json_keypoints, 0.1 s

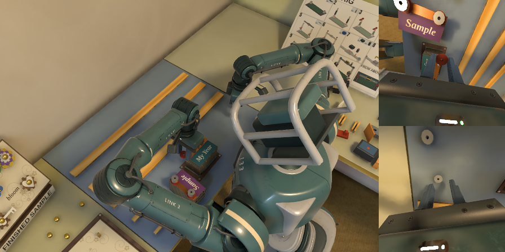R 317 -263 56, 2 0 -100, -37 93 0, 35. L 321 53 118, 0 1 -100, 100 0 0, 27. Base. Camera -52 549 1055, 36 -50 -79, -79 -61 3
{"right": {"points": [315.6, -263.0, 175.7, 327.7, -288.0, 55.8, 307.3, -237.2, 55.7]}, "left": {"points": [320.2, 52.6, 237.9, 344.0, 53.4, 118.0, 297.1, 53.2, 117.9]}, "base": [0.0, 0.0, 0.000]}

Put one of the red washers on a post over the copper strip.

{"right": {"points": [315.7, -272.1, 164.7, 331.0, -296.4, 45.0, 304.1, -248.6, 44.5]}, "left": {"points": [319.3, 20.4, 226.9, 341.3, 20.4, 107.0, 298.1, 20.3, 106.9]}, "base": [-0.1, 0.0, 0.000]}
